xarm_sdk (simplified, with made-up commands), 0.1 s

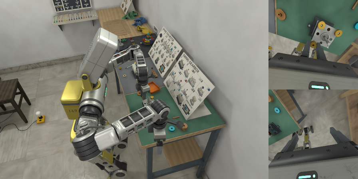R 380 -308 292, 0 0 -100, 0 -100 0, 110. L 326 126 147, -1 -1 -100, 39 -92 0, 21. Base. Camera 309 -805 1055, -3 74 -67, 100 0 -5
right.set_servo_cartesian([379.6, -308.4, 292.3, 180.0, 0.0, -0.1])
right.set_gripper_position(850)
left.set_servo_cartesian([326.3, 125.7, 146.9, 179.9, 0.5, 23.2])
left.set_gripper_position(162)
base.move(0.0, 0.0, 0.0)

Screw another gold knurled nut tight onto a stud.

right.set_servo_cartesian([379.6, -308.6, 292.3, 180.0, 0.0, -0.1])
left.set_servo_cartesian([326.4, 125.6, 139.5, 179.9, 0.4, 23.2])
left.set_gripper_position(0)
